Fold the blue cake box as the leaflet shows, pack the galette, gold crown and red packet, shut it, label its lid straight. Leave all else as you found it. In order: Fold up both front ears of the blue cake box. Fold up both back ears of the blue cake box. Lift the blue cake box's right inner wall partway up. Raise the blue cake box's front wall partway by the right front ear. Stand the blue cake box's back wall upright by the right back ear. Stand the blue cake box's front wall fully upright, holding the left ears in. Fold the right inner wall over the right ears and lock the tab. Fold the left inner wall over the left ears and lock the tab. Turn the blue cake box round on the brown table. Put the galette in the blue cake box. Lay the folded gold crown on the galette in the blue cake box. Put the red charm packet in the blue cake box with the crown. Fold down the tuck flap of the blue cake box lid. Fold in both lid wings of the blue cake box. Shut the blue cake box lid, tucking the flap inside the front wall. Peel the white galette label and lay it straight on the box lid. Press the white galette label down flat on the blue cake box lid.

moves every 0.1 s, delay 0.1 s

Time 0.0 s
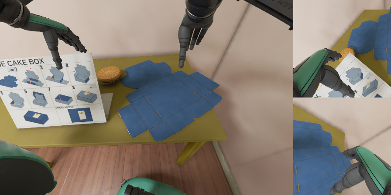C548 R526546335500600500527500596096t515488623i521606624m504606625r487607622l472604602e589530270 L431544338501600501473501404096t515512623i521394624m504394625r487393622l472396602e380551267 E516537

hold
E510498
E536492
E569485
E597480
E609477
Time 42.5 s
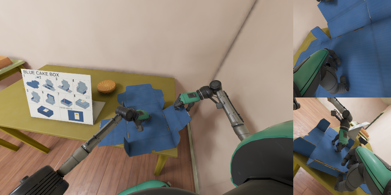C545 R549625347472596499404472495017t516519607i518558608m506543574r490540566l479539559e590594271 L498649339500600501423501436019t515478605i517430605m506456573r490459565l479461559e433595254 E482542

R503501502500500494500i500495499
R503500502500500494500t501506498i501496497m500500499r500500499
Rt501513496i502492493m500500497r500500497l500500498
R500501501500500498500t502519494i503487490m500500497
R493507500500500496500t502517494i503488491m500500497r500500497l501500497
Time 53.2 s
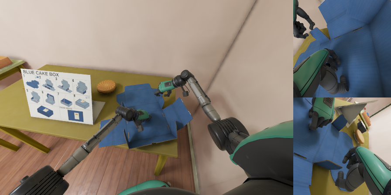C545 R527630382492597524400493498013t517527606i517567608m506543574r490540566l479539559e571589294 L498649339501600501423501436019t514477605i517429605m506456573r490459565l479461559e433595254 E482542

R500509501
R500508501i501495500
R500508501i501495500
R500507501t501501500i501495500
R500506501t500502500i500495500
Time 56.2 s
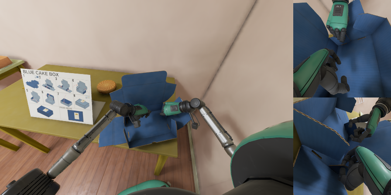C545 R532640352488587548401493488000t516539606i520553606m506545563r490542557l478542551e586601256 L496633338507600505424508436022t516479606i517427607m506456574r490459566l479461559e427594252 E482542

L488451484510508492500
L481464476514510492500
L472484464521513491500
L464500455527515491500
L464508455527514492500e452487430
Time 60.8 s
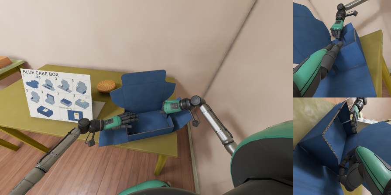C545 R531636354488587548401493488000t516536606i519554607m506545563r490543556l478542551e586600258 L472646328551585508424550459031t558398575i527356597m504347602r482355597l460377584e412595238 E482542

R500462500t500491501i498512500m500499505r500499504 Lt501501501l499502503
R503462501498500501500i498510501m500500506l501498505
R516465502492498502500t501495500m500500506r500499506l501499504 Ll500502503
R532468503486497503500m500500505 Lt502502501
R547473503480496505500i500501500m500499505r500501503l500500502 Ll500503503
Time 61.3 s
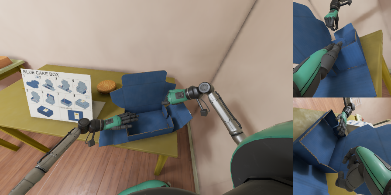C545 R536617354485590542401490487014t517527606i517567608m506544570r490541562l479540556e590597263 L472646328551585509424550459029t555396575i527356597m504347602r482355597l460376585e412595238 E482542

R556480503477496507500r500500502e512480527 Lt501501502
R561494503478499511500r500500502l500500502 Lt503502502
R562508501481503515500r500499502 Lt502502502
R563518500484505517500l500500502 Lt504502502l498501501
R558520500486505515500
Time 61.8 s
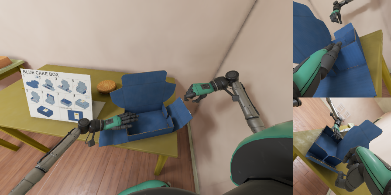C545 R565613353466594508406467492014t517526606i517568608m506544574r490541565l478540558e596588274 L472646328551585509424550459029t554396574i527356597m504347602r482355597l461378586e412595238 E482542

R536513500491504509500
Ll499501501
L500508497499500500500
R499501501l501499500
hold
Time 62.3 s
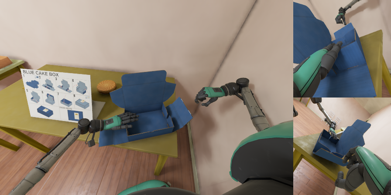C545 R577618353456590500410456500014t517526606i517568608m506544574r490541566l478540559e598584278 L472646328552585509424550459029t556396574i527356597m504347602r482355597l460377585e412595238 E482542

hold
hold
Lt502503503
R499501500
R499501499
Lt503502502l500502502
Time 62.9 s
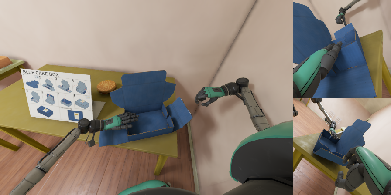C545 R577618353456590500410456500014t517526606i517568608m506544574r490541566l479539559e598584278 L472646328552585509424550459029t555396574i527356597m504347602r482355597l460377585e412595238 E482542

hold
Ll500502502
Ll500502503
Rt500499502i500502503m500500501 Lt503503502l499501502
Rt501493510i500510512m499501514 Ll499502503
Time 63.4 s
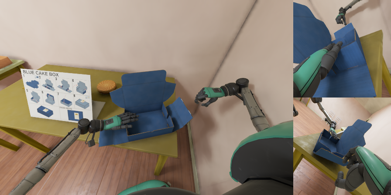C545 R577618353456590500410456500014t517526606i517568608m506544574r490541566l479539559e598585278 L472646328552585509424550459029t556396574i527356597m504347602r482355597l460377585e412595238 E482542

Rt502480517i501524517m498517537 Lt503502502l499502502
Rt499472515i505532512m499541546 Lt502502502l499503503
Rt499470507i506523505m501552534
Rt497482501i505510500m502540515 L500508497t502502502
Rt498491499i503504499m502524502
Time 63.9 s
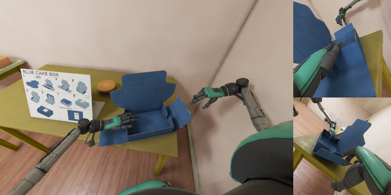C545 R577618353456590500410456500078t517497625i521601625m505579623r490541566l479539559e598585278 L472646328552585509424550459029t555396574i527356597m504347602r482355597l461378586e412595238 E482542

Rt498497499i501503499m501513500 Ll499501501
Rm500508499
hold
hold
hold
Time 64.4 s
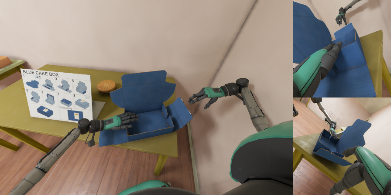C545 R577618353456590500410456500096t515488623i524606624m506606625r490541566l479539559e598585278 L472646328552585509424550459029t555396574i527356597m504347602r482355597l460377585e412595238 E482542

Ll498502502
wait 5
Ll500501501
hold
hold
hold
Ll499502502
hold
hold
Ll500502503
hold
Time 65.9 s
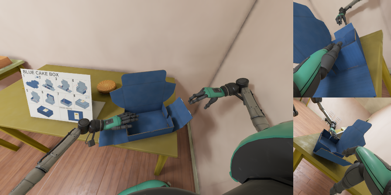C545 R577618353456590500410456500096t515488623i524606624m506606625r490541566l479539559e598585278 L472646328552585509424550459029t555396574i527356597m504347602r482355597l460378585e412595238 E482542

Ll500501502
hold
Lt502502502
Lt501502502l499501501
hold
Lt500501502l498501501
Lt502502502
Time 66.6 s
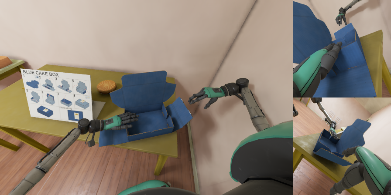C545 R577618353456590500410456500096t515488623i524606624m506606625r490541566l479539559e598585278 L472646328552585509424550459029t554396574i527356597m504347602r482355597l461376584e412595238 E482542

Lt501502502
Lt500501502
Lt499501502
Lt499500502l499503503
Lt499501502
Lt501501502l499503503
Lt503502501l499504504
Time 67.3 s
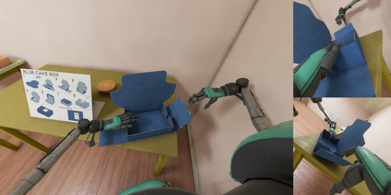C545 R577618353456590500410456500096t515488623i524606624m506606625r490541566l479539559e598585278 L472646328552585509424550459028t551395575i527356597m504347602r482355597l460377584e412595238 E482542

Lt504502501
Lt503503501l500503503
Lt504503501l500503503
R500504501500500501500t500508501i500492501m500496500 L500508497t503502502l500502502
R500516502500500503500t500513501i500487501m500490500 L500511497t505502502l499501501
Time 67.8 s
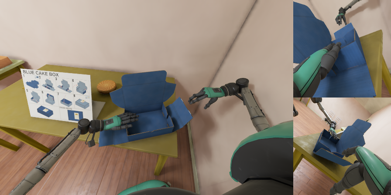C545 R577618353456590500410456500096t515488623i524606624m506606625r490541566l479539559e598585278 L472646328552585509424550459029t552395574i527356597m504347602r482355597l460379587e412595238 E482542

R499526502500500504500t500515501i500486501m500487500 L500513497
R496528501500500504500t500512500i500488500m500487500 Lt502502502
R492524500500499503500t500512500i500488500m500488500 Ll499501502
R488519500500499503500t500513500i500489500m500488500
R485514499500498503500t500513500i500488500m500488500 Lt504503502
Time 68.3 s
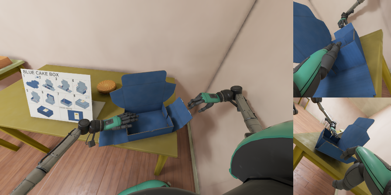C545 R575629353451587500413451500065t515507624i524586625m506589625r490541566l479539559e594586281 L472647328552585509424551459028t552395574i527356597m504347602r482355597l460377584e412595238 E482542

R480510498500497503500t500511500i500488500m500488500 Ll499504504
R477506498500497504500t500508500i500495500m500488500 Ll498504505
R476503497499496505500t500502500i500495500m500495500 Lt505504502l498504505
R477499497499495505500t500502500m500496500
R477494498499495506500t500503499i500496499 Ll498504504
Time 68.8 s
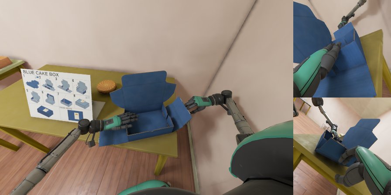C545 R564633351445583497417445496035t515522625i524572626m506572625r490541566l479539559e589589281 L472646328552585510424551460029t553395574i527356597m504347602r482355597l461375583e412595238 E482542

R478490500499495507500t501511498i499493499m500494499r500500498l500501498 Lt507504502l498505505
R478490499499495507500t501516496i499492498m500492498r500500497l501500497 Lt500501503
R478490498499495506500t500498501i500502501m500501501r500500501l500500501e496501502 Lt504503502l498505505
R477491498499495505500m500505501r500500502l500500502e499500500 Lt496500503
R476493498499496503500t499490502i501506501m500507502l500500502e498503498 Lt500501502
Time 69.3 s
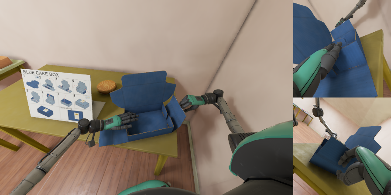C545 R552629349436576490424435489016t516534622i523564624m506565624r490540564l479539557e585591283 L472646328552585511424551460030t554396574i527356597m504347602r482355597l460377585e412595238 E482542

R475495497500498502500m500505501e495507495 Lt496500503l498504503
R475496496500499502500 Lt500501502l498504503
R478498496 Ll498504502
R481502496500500500500 Lt500500501
R485506496500500499500 Lt499500501l499503501
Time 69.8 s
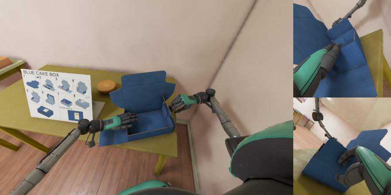C545 R540626347434574488428433486031t515524624i524569625m506571626r490540566l479539559e582594280 L472646328552585511424551460029t551396575i527356597m504347602r482355597l459377586e412595238 E482542

R488508497500500498500 Lt501501501l499504502
R490508497501500496500i500502501 Lt502502501l499502501
R490507497501500494500m500501500 Lt502502502l500502502
R490506497501499492500 Ll499500500
R491505498501500493500i501503501m500498500 Lt502502503l500501502
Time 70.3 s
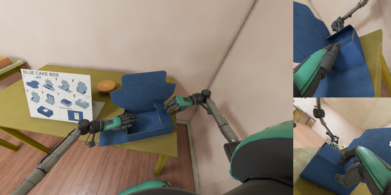C545 R534628345438577489424437485032t515524624i523568625m506572626r490540566l479539559e581596277 L472647328552585509424551459027t548394573i527356597m504347602r482355597l460380586e413595238 E482542

R495504500501500495500m500498500 Ll499500501
Lt502502503l499501502
Ri500499499
Ll499502503
R500503501500500497500t500503500i500493499 Ll499502504
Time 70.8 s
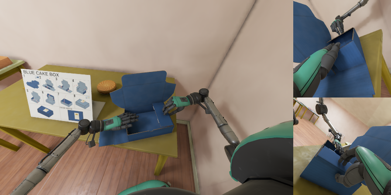C545 R533629345443581489420442484032t515524624i524570626m506570625r490540566l479539559e582596276 L472647328552585509424551459027t549394574i527356597m504347602r482355597l460378584e413595238 E482542

R499505501502500488500t500505500i500495500m500501500 L500512497l499503504
R499507501503500481500i500499500 L500514497l499503504
R499508501503500482500t500504500i499501500
R500507501502500486500t501505499i499495499m500496499r500500499 Lt502502502l499503504
R500507501502500488500r500500498l500500499
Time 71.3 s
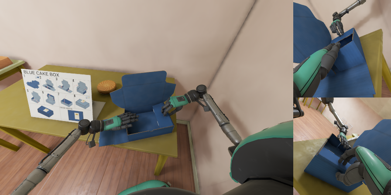C545 R533630345461592493410461482027t515529624i524570626m506571625r490540566l479539559e585595276 L472647328552585510424551460027t549394574i527356597m504347602r482355597l460376583e413595239 E482542

R500509501502500489500l500500498 Ll500505506
R500511501501500491500t500503499r500500498
R500513501501500492500
R500514501501500493500m500499500 Lt501501502l499506506
R500514501501500494500 Ll499506506
